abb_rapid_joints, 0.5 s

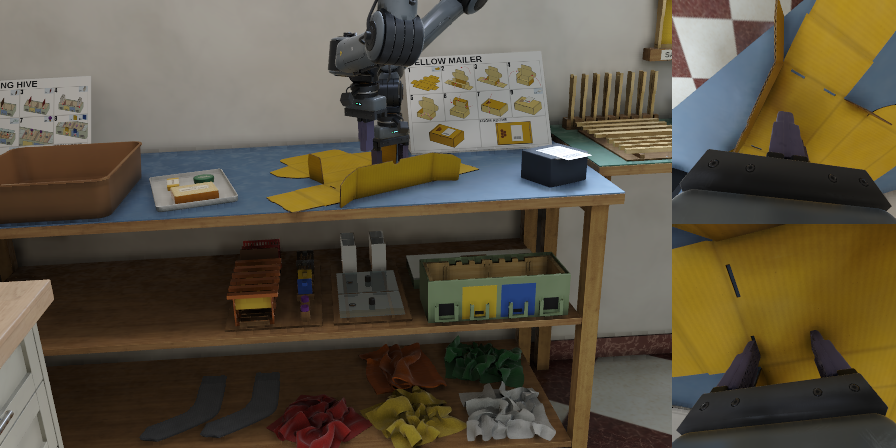R joints 36 9 -92 58 -47 -37 141, 330 -37 875, 0 0 -100, 28 96 0, 72. L joints -8 15 -27 99 -54 -78 -6, 280 114 979, 2 -1 -100, 100 2 2, 0. Torso joints 753. Base. Camera -826 1374 1392, 65 -67 -34, -73 -68 -5
T_ROB_R: MoveAbsJ [36.1,8.7,-92.1,57.6,-46.9,-36.6,141.5], vmax, fine, tool0;
T_ROB_R: g_MoveTo 71.7;
T_ROB_L: MoveAbsJ [-8.4,15.5,-27.3,98.5,-53.6,-77.7,-5.8], vmax, fine, tool0;
T_ROB_L: g_MoveTo 0.0;
Set_torso [752.5];
Set_base [0.0,0.0,0.0];

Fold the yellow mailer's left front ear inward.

T_ROB_R: MoveAbsJ [35.8,7.9,-92.9,55.3,-45.3,-35.5,140.0], vmax, fine, tool0;
T_ROB_R: g_MoveTo 72.0;
T_ROB_L: MoveAbsJ [-21.2,30.6,-27.7,108.9,-33.6,-66.3,2.4], vmax, fine, tool0;
